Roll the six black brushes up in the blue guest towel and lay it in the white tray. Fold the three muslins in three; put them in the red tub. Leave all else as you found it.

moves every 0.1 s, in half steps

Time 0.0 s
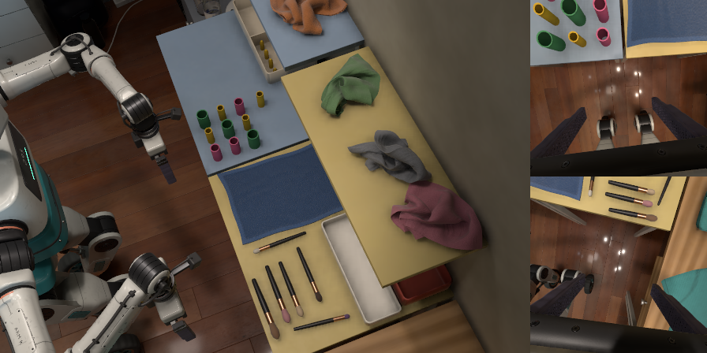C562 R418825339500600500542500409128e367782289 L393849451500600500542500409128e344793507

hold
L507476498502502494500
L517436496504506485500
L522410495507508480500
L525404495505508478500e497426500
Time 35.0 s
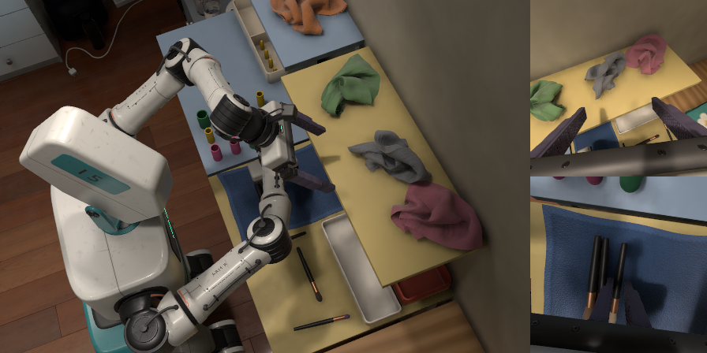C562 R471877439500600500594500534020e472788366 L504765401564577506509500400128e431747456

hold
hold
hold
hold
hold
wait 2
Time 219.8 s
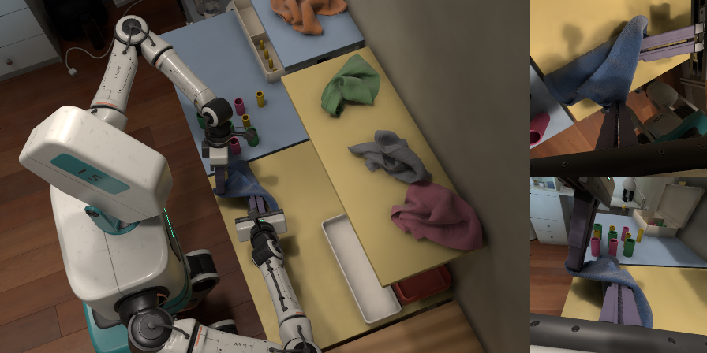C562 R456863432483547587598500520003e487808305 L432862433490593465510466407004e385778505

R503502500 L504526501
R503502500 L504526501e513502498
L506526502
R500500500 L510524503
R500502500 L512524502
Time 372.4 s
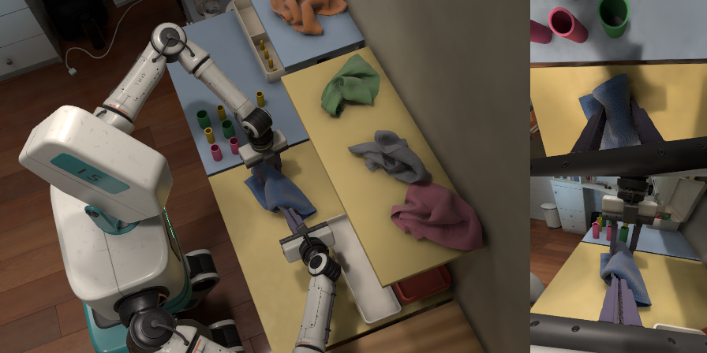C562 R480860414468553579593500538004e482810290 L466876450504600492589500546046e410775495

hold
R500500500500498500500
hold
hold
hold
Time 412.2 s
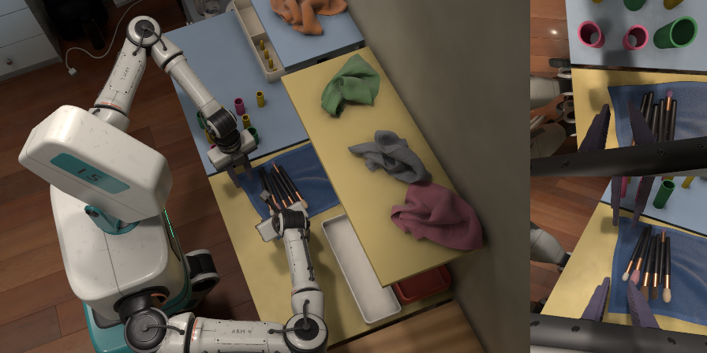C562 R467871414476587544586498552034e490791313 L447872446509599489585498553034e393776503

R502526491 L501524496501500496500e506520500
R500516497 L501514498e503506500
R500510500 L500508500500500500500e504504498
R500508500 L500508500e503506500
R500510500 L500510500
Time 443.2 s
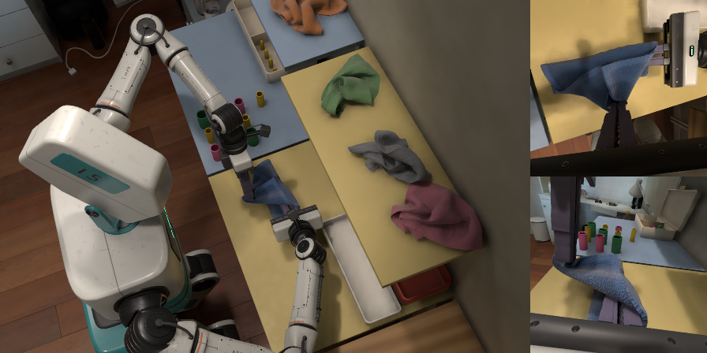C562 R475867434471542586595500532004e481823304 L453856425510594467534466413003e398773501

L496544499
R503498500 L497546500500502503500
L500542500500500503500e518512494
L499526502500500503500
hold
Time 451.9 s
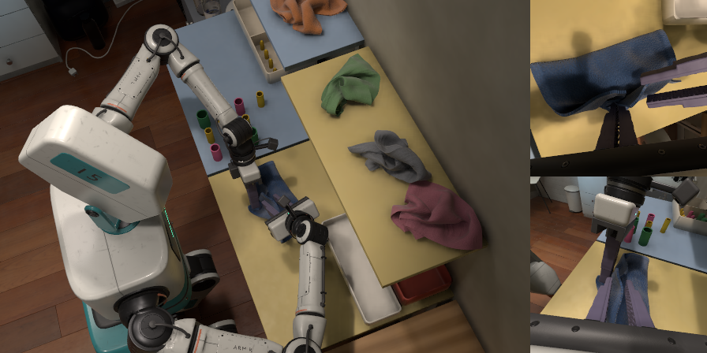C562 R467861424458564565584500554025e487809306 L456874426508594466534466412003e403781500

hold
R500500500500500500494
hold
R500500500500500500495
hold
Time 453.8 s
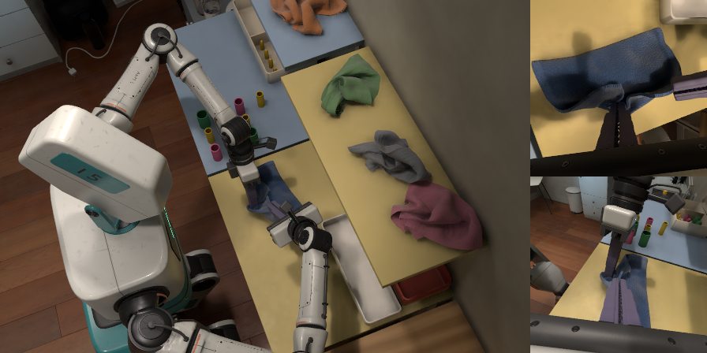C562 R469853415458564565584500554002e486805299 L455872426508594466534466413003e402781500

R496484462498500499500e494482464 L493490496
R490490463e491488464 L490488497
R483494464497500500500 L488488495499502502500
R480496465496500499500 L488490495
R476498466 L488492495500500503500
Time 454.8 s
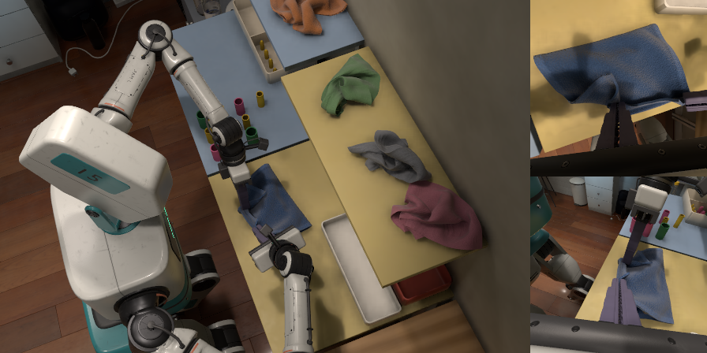C562 R459855399461568561584500554002e482801283 L449868423507594466534466413003e400778501

R489520491498500499500 L494504498
R495508496
hold
hold
hold
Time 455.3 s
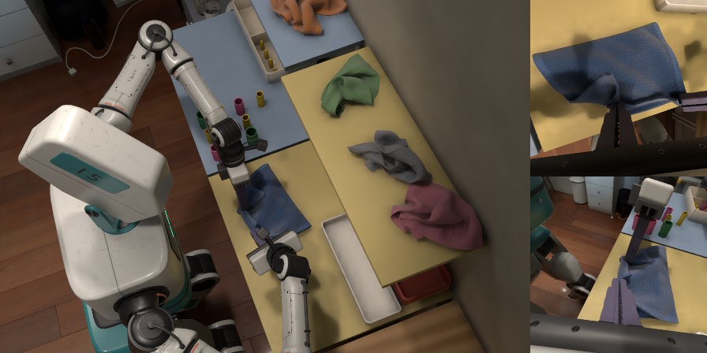C562 R458857398461569561584500554002e481802282 L449869423506594466534466413003e400778501

hold
hold
hold
hold
hold
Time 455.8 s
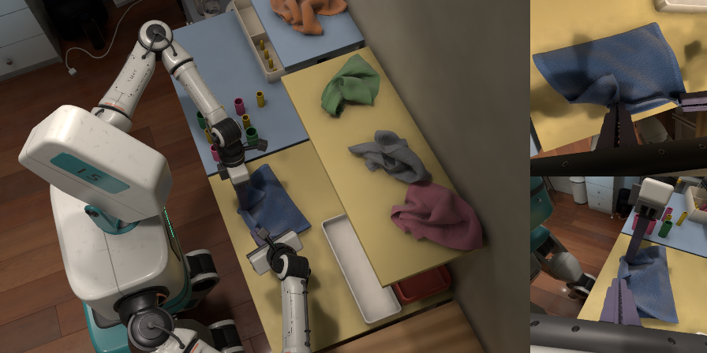C562 R458857398461569561584500554002e481802282 L449869423506594466534466413003e400778501

R507484504497504500500 L503472503501500498500
R515468510497510500500 L507444504502498494500
R521460512500512500500 L513434506504498493500
R525462514501512498500 L519436508504498493500
R531466516500512500500 L528438511504498493500
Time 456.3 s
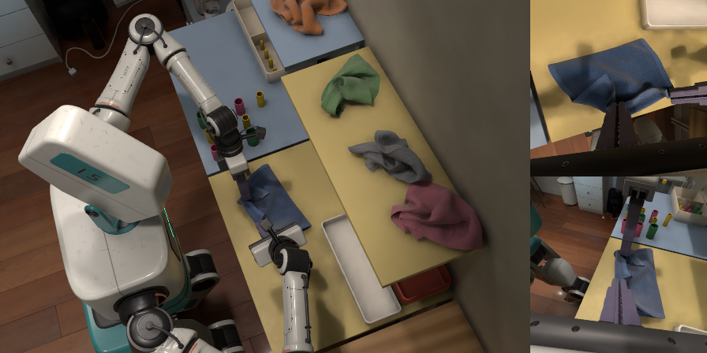C562 R463849401467569564589500546002e482799283 L452854425513594468534466412003e396773501

R536468520500514500500e508478509 L532442514503496490500e491472495
R544472522500518500500 L540446518505494488500e490470497
R550476524500522500500 L546452520506494487500
R555480525500524500500 L553458521506494484500
R556482524500522500500 L559466524506494484500
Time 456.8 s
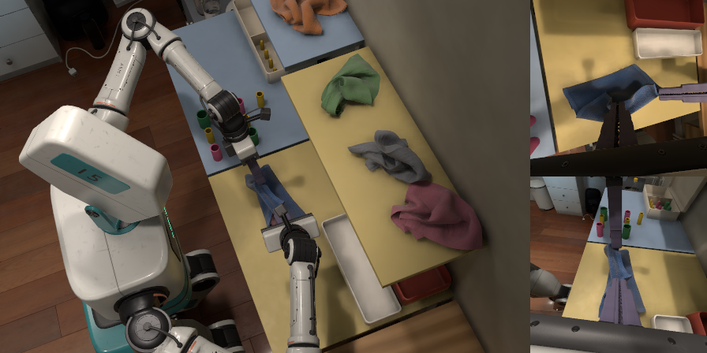C562 R476842408479569569596501529002e484794286 L464841430526593474534466412003e395767501

R557488525501522498500 L560476528506494484500
R560494528501522498500 L563486527506494484500
R562506526500518500500e509494523 L563500527504494485500e512496495
R562516526500512500500e509500523 L563512527503494487500
R559526524500510500500 L560522528502494486500
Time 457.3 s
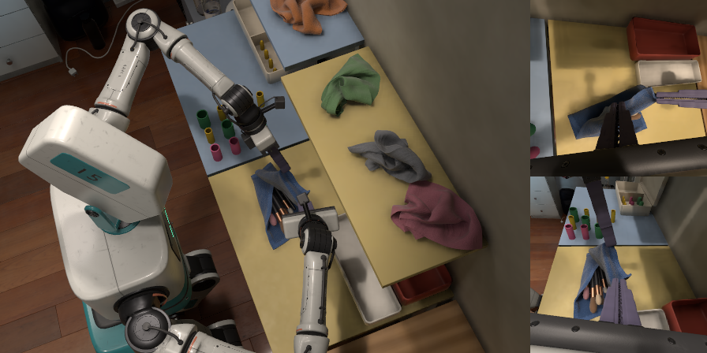C562 R492843415489569571599501514002e486793292 L482840437539590479534465413003e398766499

R554532523500510500500 L557530525502496486500
R553534521500510497500 L555534525504496485500
R550536519498508499500 L553536524506494487500
R545536518 L550538524508494491500
R541538517496502499500 L547542522509496492500
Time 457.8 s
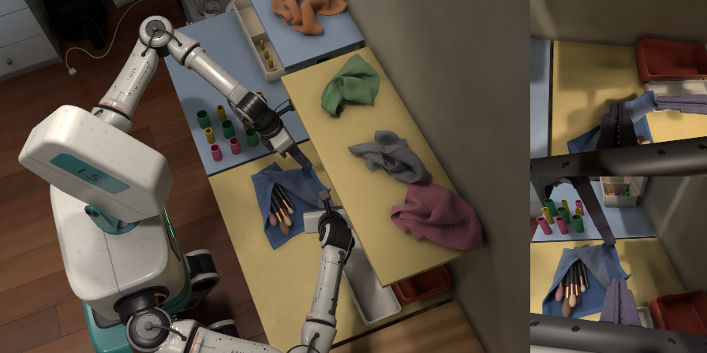C562 R505853420493570571600501509002e488799300 L496850444549586485534465413003e404772498

R538540514 L544548519511498493500
R532538512496502499500 L537548518511496493500
R520522507 L522528511
L507508504
hold
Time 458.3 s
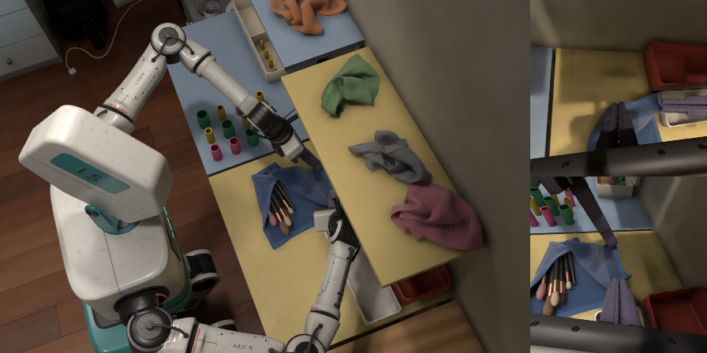C562 R511859423494572569600501508002e488802306 L503858447552585491535469411003e410776495

R500500500
hold
hold
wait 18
R516506509498500499500e503496515 L519510508506500500500
R533510517e506498536 L535520517511500499500
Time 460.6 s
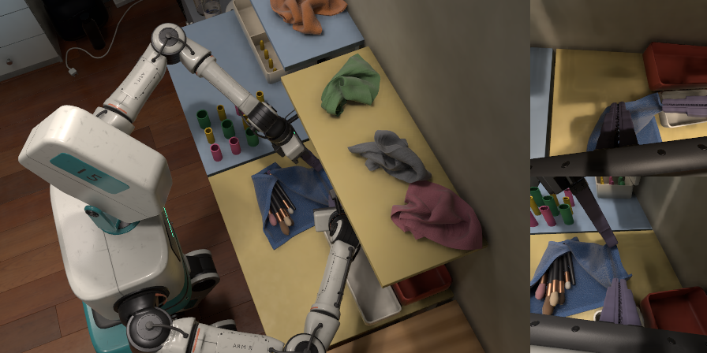C562 R512859423494572569600500508002e489802307 L504858448552585492535470411003e411776495

R540514521497500500500 L541526519514498499500
R540514521496502499500 L541526519513498498500
R539516522496502499500 L538528517511498499500e536508473
R540516524496502499500 L537530518511498499500
R540516521 L538530517510500498500
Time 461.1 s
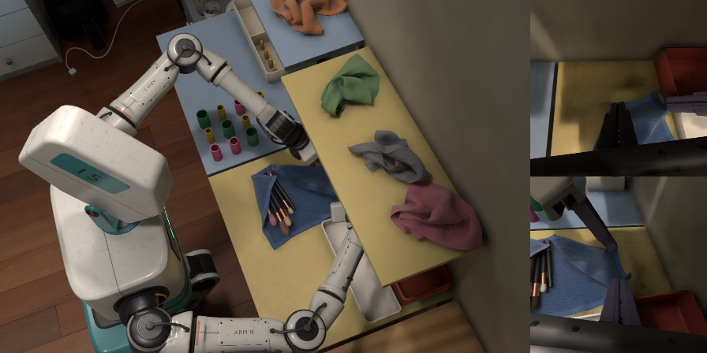C562 R523863429494574567600501508002e489804320 L515866453553585502536480409003e421778488

R540516521497500497500 L535532517510500498500
R540518521496500499500 L532534514510498498500
R537518518496502499500 L531532513508498499500
R522512511 L519520508506500500500
R509504502
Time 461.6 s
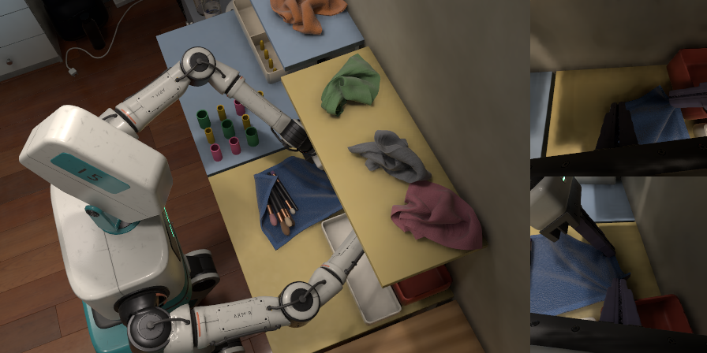C562 R532868434494576564600501508002e486805335 L523874456553584508536486408003e428784482

hold
hold
hold
hold
hold
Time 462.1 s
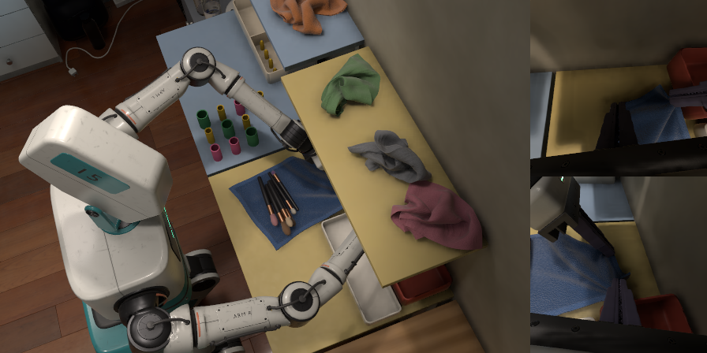C562 R532868434495576564600500508002e486805335 L523874456554584509536486408003e428784482

hold
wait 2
R502500501500500500522 L500500500500500500521
hold
R500500500
hold
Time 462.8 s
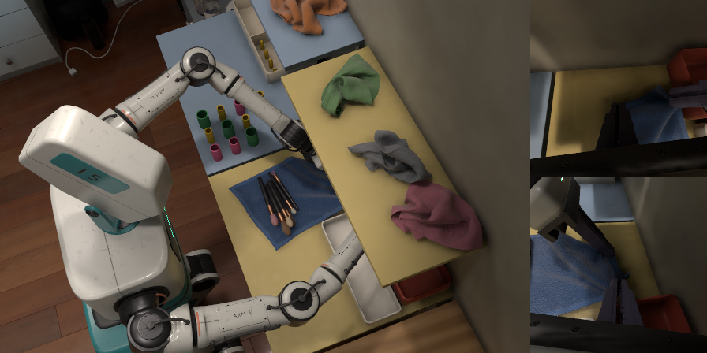C562 R532867434495576565600500508017e486805335 L523874456554584508536486408011e427784482

hold
hold
hold
hold
R482478490500500500508 L474476491499494502508
R463458479 L447452482495488503500
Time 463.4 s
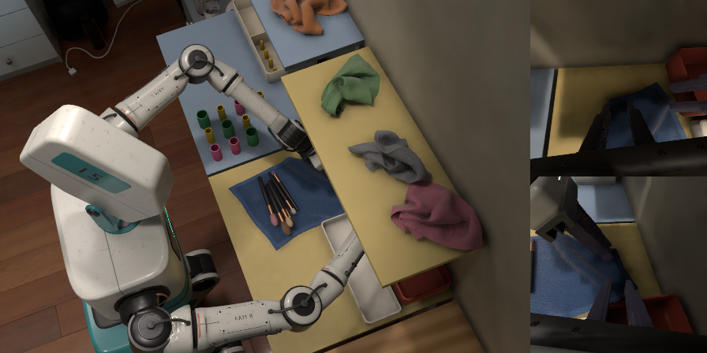C562 R530865433495576564600500508024e487805332 L519871455553584509539486409032e427783483

R455460472498494499500e516472440 L442450482492480504500
R455478475497490500500 L445468487488472505500
R455490472496490502500 L447478492485470508500
R451490469497488500500 L441478492487470510500
R448488466497488500500 L440476491488470508500
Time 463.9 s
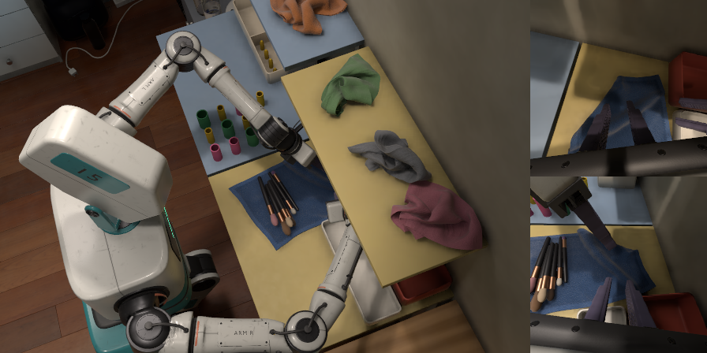C562 R517859425490578562599499516032e489800317 L504862452545588512561479424032e420776488

R448490466497488500500 L436482492488470508500e478478513
R446494467497488500500 L436484492486470507500
R447496470497490500500e499490465 L436488492486470507500
R451498474496490499500e499486473 L443492493488470508500
R457500479494490500500 L450496494487470510500
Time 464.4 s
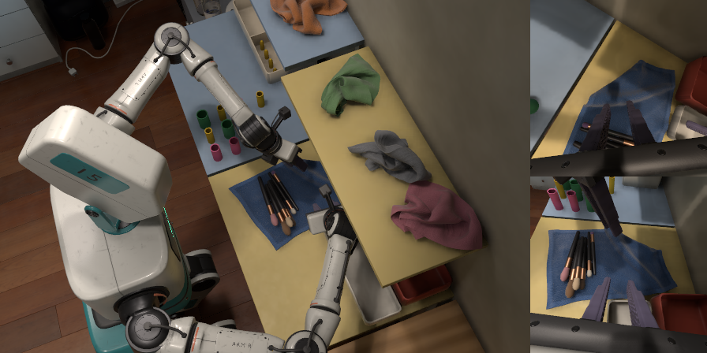C562 R503858417485580558597499526032e489797307 L487859449536592513581476447032e414772492

R463502482496488502500 L456498497487470510500
R466502484497488500500 L459498496488470508500
R466500484496490499500 L457498495486470507500
R466500484496490499500 L457498495486470507500
R466500484496490499500 L457498498488470508500
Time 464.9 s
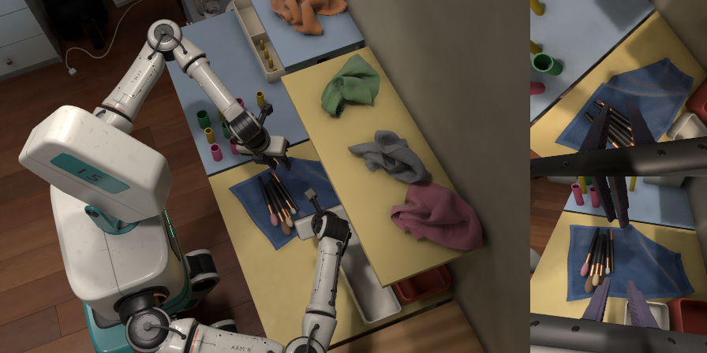C562 R494858413481582554594500534032e489796303 L476858448527596510593476473032e409772495

R466502484496490499500 L459498496488470508500
R468502486496490499500 L460500495486470507500
R468502486497490500500e499490492 L460500495486470507500
R469500487497490500500 L460500492488470508500
R469500487496490499500 L462500489488470508500
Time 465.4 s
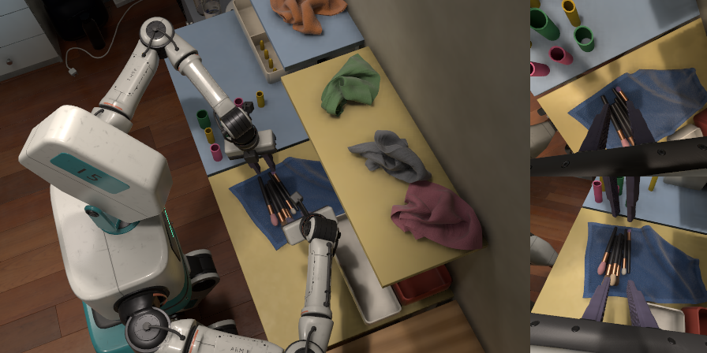C562 R484858408476584549590500543032e489795301 L464858446518598504598482507032e404773498

R469502487497490497500 L464502487486470507500
R469502490498490499500 L465502486486470507500e484498507
R470504493497490500500 L466504484488470508500
R470506493497490500500 L466508484488470508500
R468508494498490499500 L466512484486470507500
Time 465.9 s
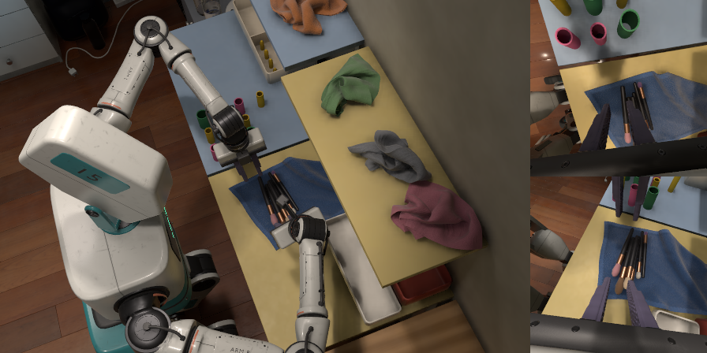C562 R477859406473585545586500551032e489795301 L455859443512599497594490533032e400774500

R469508497498492499500 L467514483486470507500
R469510500497492497500 L467516483486470507500
R473510501496492499500 L470516485488472508500
R483506501 L484508491493484505500
R494502500500498500500 L495502496
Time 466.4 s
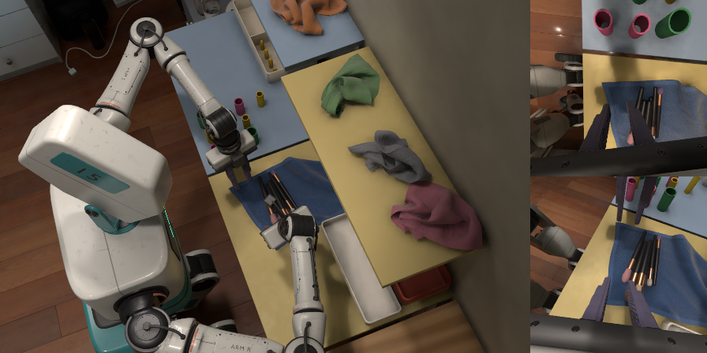C562 R470861405472587541583500556032e489795303 L448862439508599489583500556032e396778502

hold
L500500500500500500500
R503500497 L502502501
R513506488 L502508501
R522512477 L503514503
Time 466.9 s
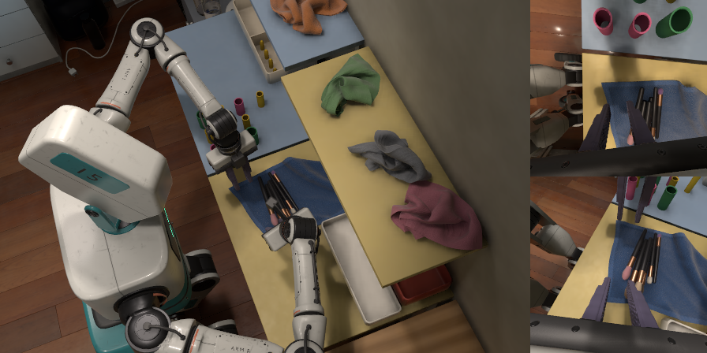C562 R471862404472587541582500557032e489796302 L448863439508599489583500556032e396778502

R527518471 L503520503
R526522472 L504522501
R521528476e494506479 L503524500
R514534478e495508485 L500526500
R508538481e495512488 L502526501
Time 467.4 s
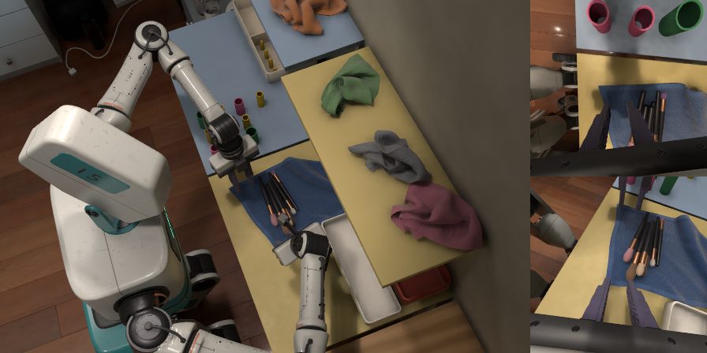C562 R477869397471587541582500557032e487798296 L449869439508599489583500556032e397781502

R505538488 L500524500
R500524500 L500516500
R495510512 L500508500
R493502518 L500506500
R493502518 L500506500
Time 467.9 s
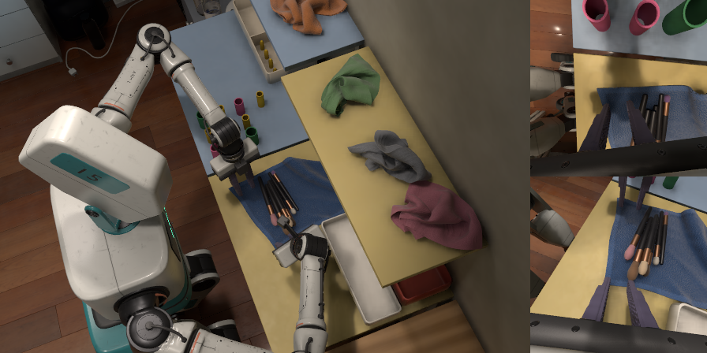C562 R476874398472587541582500557032e487801297 L449873439508599489583500556032e398783502

R493502518 L500506500
R490502518 L500504500
R493502518 L500504500
R494502516 L500506500
R497502510
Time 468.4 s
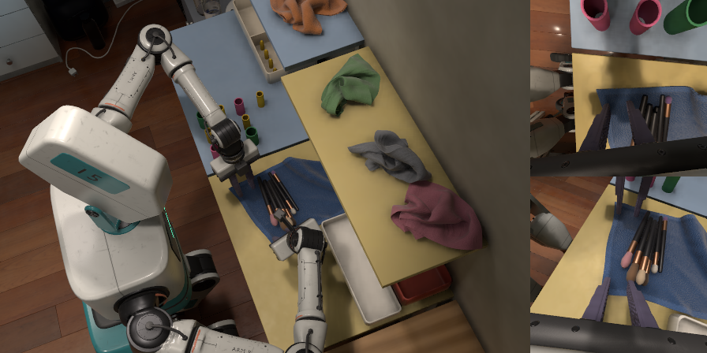C562 R474875403472587541582500557032e488801301 L449875439508599489583500556032e398783502

hold
hold
hold
hold
hold
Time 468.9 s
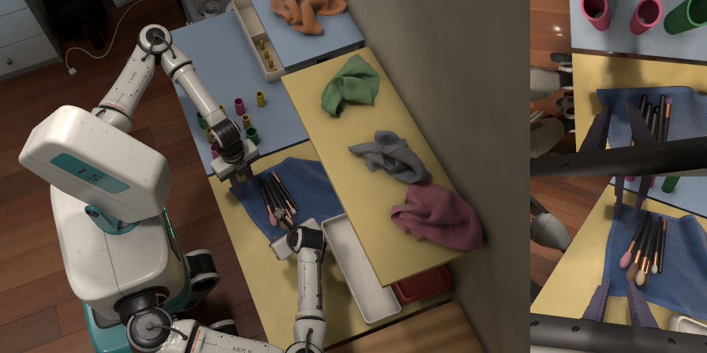C562 R474875403472587541582500557032e488802302 L449875439508599489583500556032e398784502

hold
R497504500 L500506500
R496508502 L500512500e503500500
R496510502 L500514500e503502500
R497510500 L502512501e503502500
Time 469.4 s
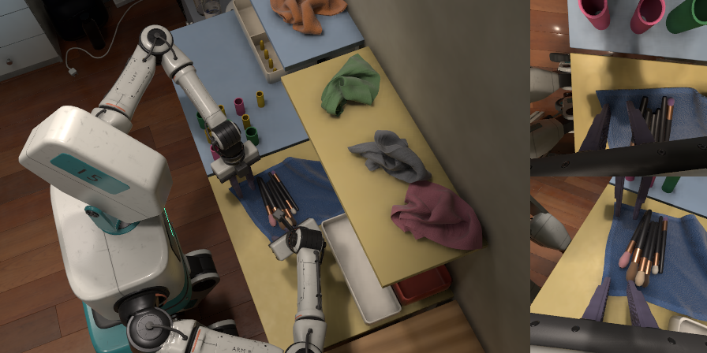C562 R474876403472586542582499557032e488802302 L449877439508599489583500556032e399784502

R497510500
L500504500
hold
hold
hold
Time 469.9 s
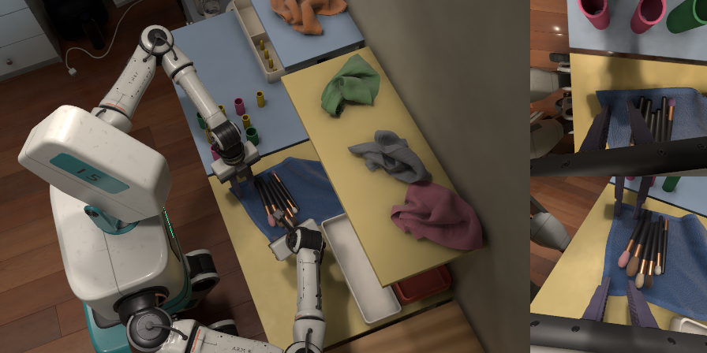C562 R474876403472586542582500557032e488802302 L449877439508599489583500556032e399784502

hold
hold
hold
hold
R500504500499500502494 L502504501500500500495
R502504501499500502490 L503504503500500500490
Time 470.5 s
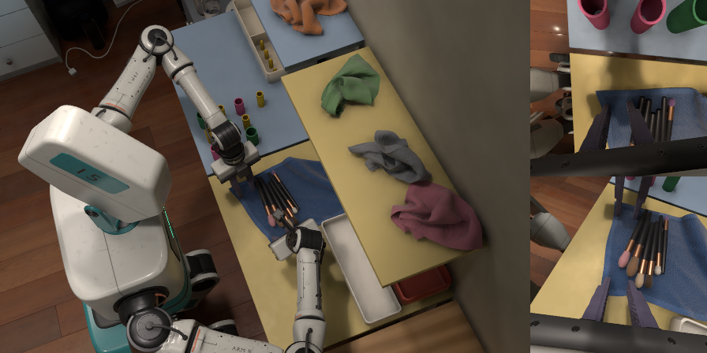C562 R474876403472587542582500557032e488802302 L449877439508599489583500556032e399784502

R502504501500500500490 L503504503500500500490
R503504503500500500490 L505504504500500500490
R502504501500500500497 L503504503500500500497
R503504503500500500493 L505504504500500500492
hold
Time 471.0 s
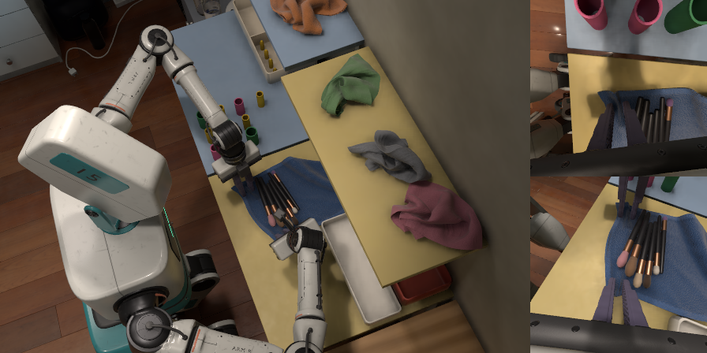C562 R475876404472586542583500556014e488803302 L450877440508599489583500556014e399784502

R503504503499500502497 L503504503500500500497
L503504503
R503504503498500499497 L503504503500500500497
R505504504 L505504504
R503506503500500500497 L505504504500500500497
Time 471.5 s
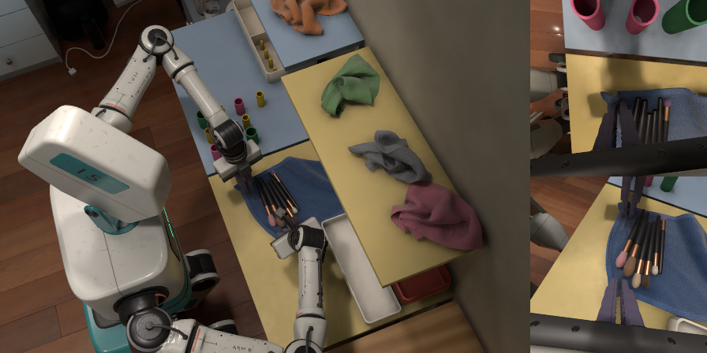C562 R475876404472586541583500557007e488803303 L450877440508599489583500556008e399784502

R506504502
L503504503
R506506502 L505504504
L505504504
R504506501498500499490 L503504503500500500490
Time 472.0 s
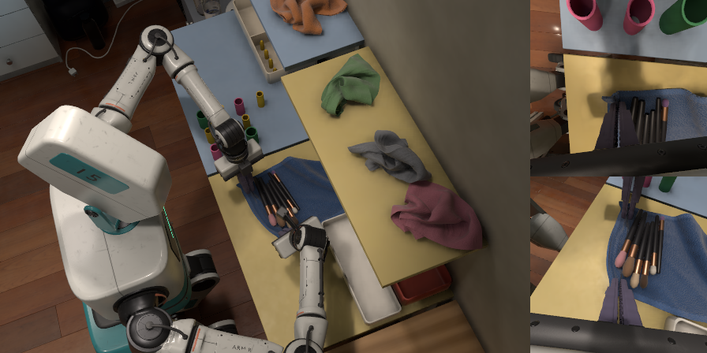C562 R476876405471586542582500557004e488803304 L451877441508599489583500556005e399784502

hold
hold
hold
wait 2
R494488498 L493488499
R484472494500502500500 L485472496500502500500
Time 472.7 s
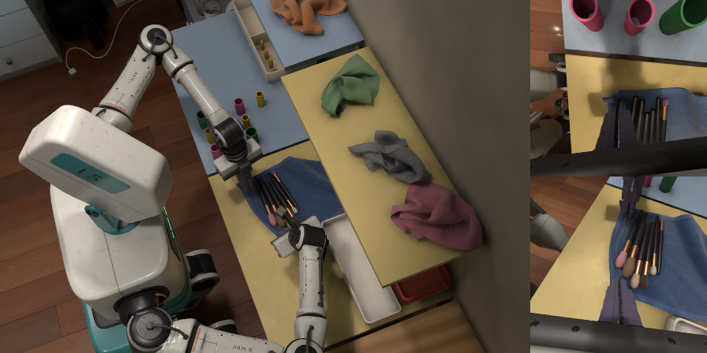C562 R475874405472586541583500556004e488802303 L450875441508599489583500556004e399783502

R474470491500506500500 L475470492500506500500
R465480489500506500500e500482482 L469480490500508500500
R459488486500506500500 L467490490500506500500
R458492485499506502500 L465494491500506500500
R458494485499506502500 L465496491499506502500
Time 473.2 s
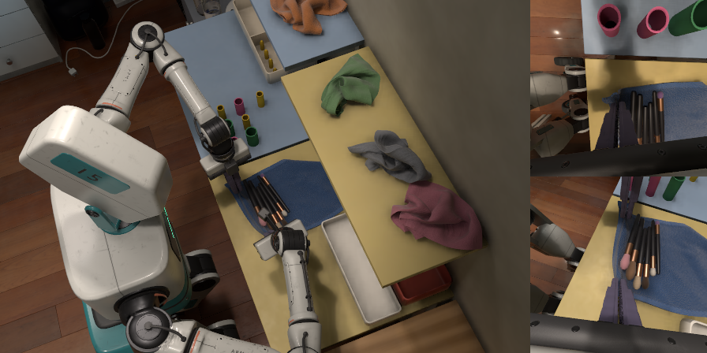C562 R466870402474587543586500552004e488799299 L443871438508599488586499551004e394782503

R458498485500504500500 L467498490500506503500e488496505
R458500485500506500500 L467498490502506501500e493494502
R459500483502506501500 L467498490500506500500e486496504
R458500485502506501500 L467500490500506500500
R458502485499506502500 L466502487499508502500
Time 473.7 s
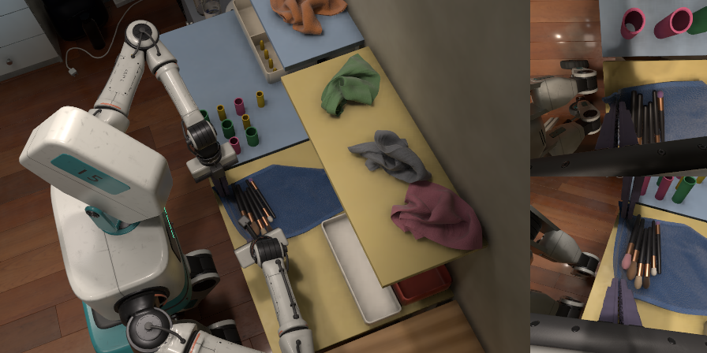C562 R453870397476586545589500546003e486799295 L433871435507599488589500546004e390782504

R459500483499506502500 L466500487499508502500
R460500485500506500500e498496496 L469500490500506500500
R477500491500504500500e498498499 L482500493
R493500496
hold
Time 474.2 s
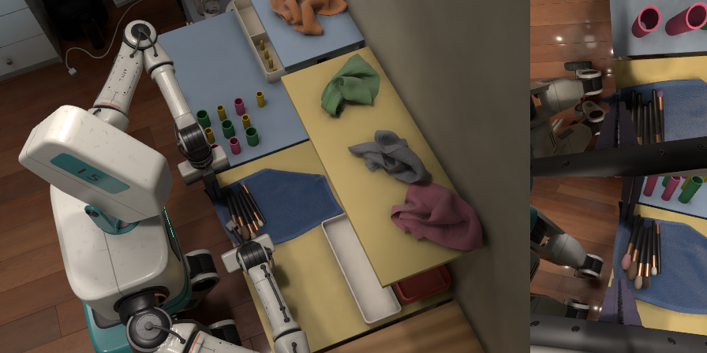C562 R447870394478586545590500544003e486799294 L428871433506599487590500543004e389782505

L500500500500502500500
hold
R500500500500502500500
hold
hold
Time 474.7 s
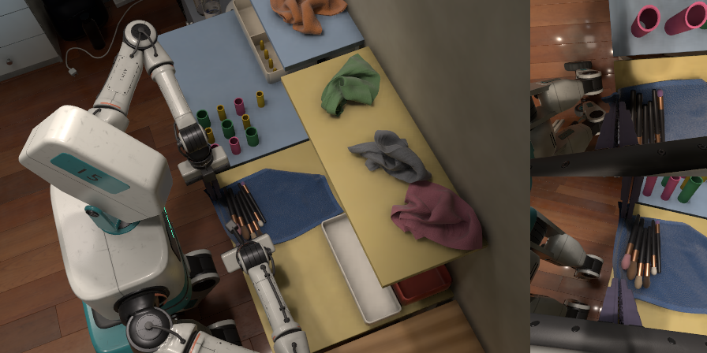C562 R447870394478586545590500543003e486799294 L428871433506599487591500542004e389782505

R500500500
R502496501 L502496501
R506484502 L503484503
R510472503 L507472504
R513468506 L512468505
